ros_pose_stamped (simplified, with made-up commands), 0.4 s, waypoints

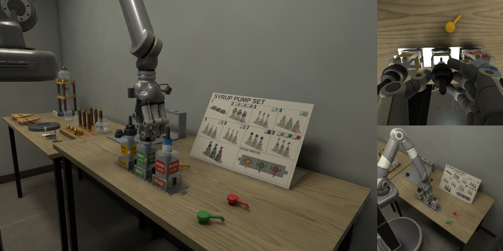R 417 -107 155, 0 0 -100, 15 -99 0, 40, tips 0 -29 176, 30 23 176, 0 35 179, -30 22 177. Base. Camera 88 -882 381, 52 82 -23, 85 -53 3
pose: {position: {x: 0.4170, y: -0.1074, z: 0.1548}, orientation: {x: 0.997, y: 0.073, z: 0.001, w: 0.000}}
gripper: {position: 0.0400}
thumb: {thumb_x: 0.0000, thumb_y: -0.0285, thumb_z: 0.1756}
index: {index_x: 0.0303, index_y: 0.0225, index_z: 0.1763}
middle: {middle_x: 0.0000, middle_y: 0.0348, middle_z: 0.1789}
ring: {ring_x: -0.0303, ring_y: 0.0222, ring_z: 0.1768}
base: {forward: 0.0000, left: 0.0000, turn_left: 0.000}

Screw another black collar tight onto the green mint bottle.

pose: {position: {x: 0.4196, y: -0.1076, z: 0.1532}, orientation: {x: 0.938, y: -0.347, z: 0.000, w: 0.001}}
gripper: {position: 0.0247}
thumb: {thumb_x: 0.0000, thumb_y: -0.0233, thumb_z: 0.1746}
index: {index_x: 0.0303, index_y: 0.0240, index_z: 0.1773}
middle: {middle_x: 0.0000, middle_y: 0.0231, middle_z: 0.1770}
ring: {ring_x: -0.0303, ring_y: 0.0228, ring_z: 0.1766}
base: {forward: -0.0001, left: 0.0000, turn_left: 0.000}
